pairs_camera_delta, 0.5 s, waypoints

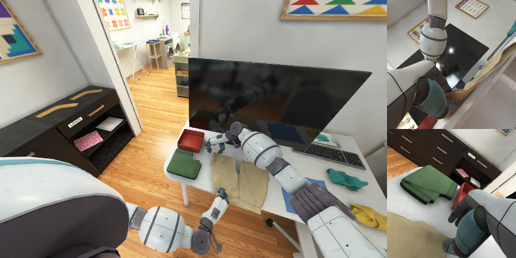R 150 158 913, -1 73 68, -96 -20 20, 43, tips 21 27 153, 30 90 155, 6 90 155. L 157 377 739, 26 -9 96, -50 84 22, 0, tips 20 -52 151, 25 -71 155, 6 -67 153. Base. Head 25 43. Camera 1080, 0 -73 -68

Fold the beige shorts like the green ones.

R: position x=-1 y=+6 z=+8 rotation rx=+0.3 ry=+0.2 rz=+0.1 grip=+1 thumb thumb_x=+0 thumb_y=+0 thumb_z=+0 index index_x=+0 index_y=+0 index_z=+0 middle middle_x=+0 middle_y=+0 middle_z=+0 | L: position x=+0 y=+0 z=-1 thumb thumb_x=+6 thumb_y=-26 thumb_z=-13 index index_x=+4 index_y=+25 index_z=-11 middle middle_x=+1 middle_y=+7 middle_z=-4 | base forward=+0 left=+0 turn_left=+0.0
